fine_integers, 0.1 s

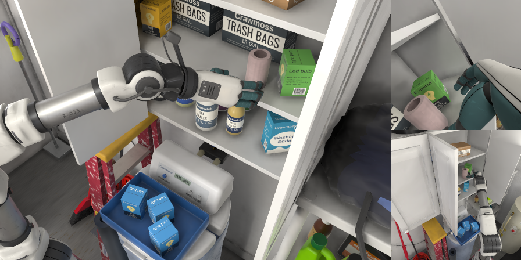R 750 -405 1506, 90 -4 -44, -5 -100 0, 72, tips 15 3 125, 21 90 126, 4 90 125, -13 91 122. Camera 168 -639 1991, 59 36 -73, 53 -85 1
75000,-40488,150600,26450,-672,16452,7204,1492,310,12469,2128,9027,12554,418,9002,12522,-1290,9053,12184

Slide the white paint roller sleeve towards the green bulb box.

72578,-40384,151041,26808,-685,15872,7214,1500,280,12465,2128,9068,12550,424,8994,12517,-1286,9110,12183
